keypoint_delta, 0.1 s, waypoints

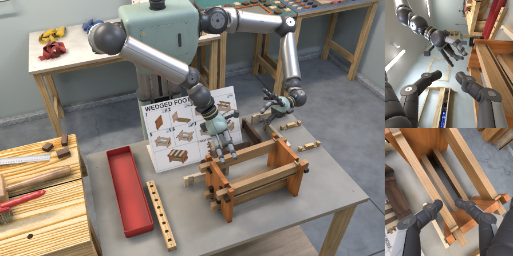R 114 908 953, 47 86 -19, -8 -17 -98, 20, tips 0 -20 145, 23 103 129, 0 18 146, -23 103 129. L 253 877 1092, -76 -12 -64, -7 99 -9, 23, tips 0 21 145, 23 -102 129, 0 -20 147, -23 -103 129. Base. Camera 1995, -2 65 76, 100 3 0

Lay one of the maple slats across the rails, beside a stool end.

R499500500499499496500501504t500500500i500500500m500501500r500500500 L499500500502496499502505499t500500500i500500500m500500500r500499500 B500500500
